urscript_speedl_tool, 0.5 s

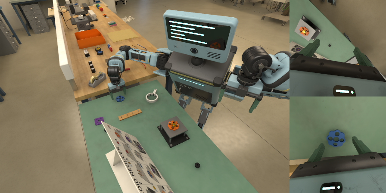R -232 770 861, -1 100 -1, -85 -1 -53, 90. L 357 488 465, 1 100 0, 82 -1 -57, 110. Base. Camera 809, -3 68 74, 100 5 0

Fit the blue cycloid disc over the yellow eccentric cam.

speedl(in_tool([0.005, -0.007, 0.045, 0.00, 0.00, -0.01]), a=5) # right
rq_move(133) # right
speedl(in_tool([0.000, 0.000, 0.000, 0.00, 0.00, 0.00]), a=5) # left
rq_move(0) # left
set_base([0.000, 0.000, 0.000])
